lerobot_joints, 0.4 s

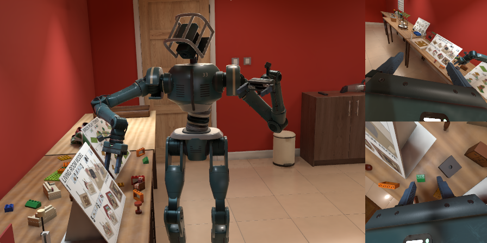R joints 60 56 -72 95 -125 77 68, 524 -338 111, 28 -15 -95, -46 -89 0, 53. L joints 10 42 32 136 -98 75 -3, 417 281 433, 80 -56 -22, -57 -82 3, 110. Torso joints 462. Base. Camera 2034 174 672, -97 -12 -22, -11 99 -4
{"right_j1.pos": 59.9, "right_j2.pos": 55.6, "right_j3.pos": -72.4, "right_j4.pos": 95.0, "right_j5.pos": -124.7, "right_j6.pos": 76.6, "right_j7.pos": 68.2, "right_grip.pos": 48, "left_j1.pos": 10.5, "left_j2.pos": 41.7, "left_j3.pos": 32.2, "left_j4.pos": 135.9, "left_j5.pos": -97.7, "left_j6.pos": 74.7, "left_j7.pos": -3.5, "left_grip.pos": 100, "t1.pos": 462.3, "forward.pos": 0.0, "left.pos": 0.0, "turn_left.pos": 0.0}

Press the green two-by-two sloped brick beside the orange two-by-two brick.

{"right_j1.pos": 56.6, "right_j2.pos": 47.5, "right_j3.pos": -74.3, "right_j4.pos": 89.5, "right_j5.pos": -131.9, "right_j6.pos": 76.8, "right_j7.pos": 80.4, "right_grip.pos": 48, "left_j1.pos": 10.5, "left_j2.pos": 41.6, "left_j3.pos": 32.2, "left_j4.pos": 135.9, "left_j5.pos": -97.7, "left_j6.pos": 74.7, "left_j7.pos": -3.5, "left_grip.pos": 100, "t1.pos": 462.3, "forward.pos": 0.0, "left.pos": -0.1, "turn_left.pos": 0.0}
